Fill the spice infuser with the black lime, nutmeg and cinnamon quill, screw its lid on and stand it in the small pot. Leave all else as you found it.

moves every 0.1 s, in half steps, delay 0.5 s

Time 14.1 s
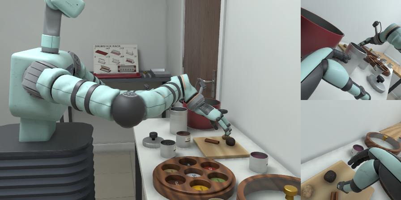C514 R560585481547585524546500411045t513511604i518568605m503569605e484552431 L510587546471518406405500530081t513510603i518411604m503411605e439587633

L477484493510470501500e504428547
L477486493508472501500
R498498499 L478486489506478500500e484514499
L484486491506476502500e470562476
L485486493506470502500e461586456
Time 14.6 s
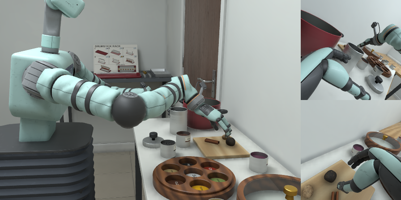C514 R560585481547585524546500411045t513511604i518568605m503569605e484553432 L507585544477520405403498523081t513510603i518411604m503410605e437584636

L483486493508466501500e462588442
L482486492508464501500
L482486490506464502500
L485486487506464502500
L488488486506464502500
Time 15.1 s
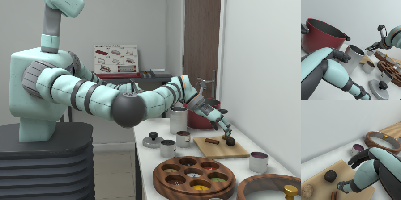C514 R560586481547585524546500411045t513511604i518568605m503569605e484553432 L503582542501527404400496498081t513510603i518411604m503410605e433581641

L495492484504464501500
L502494482504464499500
L507498485504464499500e500530414
L510504488504464499500e500520427
L511506491503466499500e503512436
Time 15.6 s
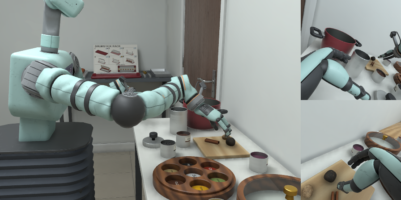C514 R560585481547585524546500411045t513511604i518568605m503569605e484552432 L500579540533533412407497464081t513510603i518411604m503410605e425602622

L511504493503466499500e502508440
L512504495501464498500e501506437
L512506495501464498500e498504439
L511506493501464498500e498500441
L513506493499468496500e502496448
